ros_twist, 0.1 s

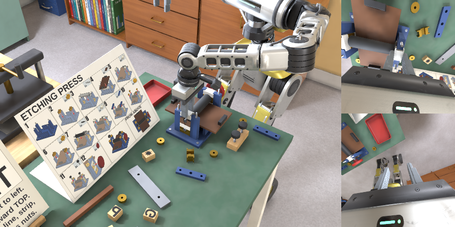R 323 -209 1142, 0 1 -100, -1 -100 -1, 48. L 489 112 954, 0 0 -100, 97 24 0, 22. Base. Camera 1111 743 1761, -48 -55 -68, -75 66 0

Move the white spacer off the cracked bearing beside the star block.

right_twist: {linear: {x: 0.000, y: 0.000, z: 0.000}, angular: {x: 0.00, y: 0.00, z: 0.00}}
right_gripper: {position: 0.048}
left_twist: {linear: {x: 0.002, y: 0.001, z: 0.093}, angular: {x: 0.00, y: 0.00, z: 0.00}}
left_gripper: {position: 0.000}
cmd_vel: {linear: {x: 0.000, y: 0.000}, angular: {z: 0.00}}
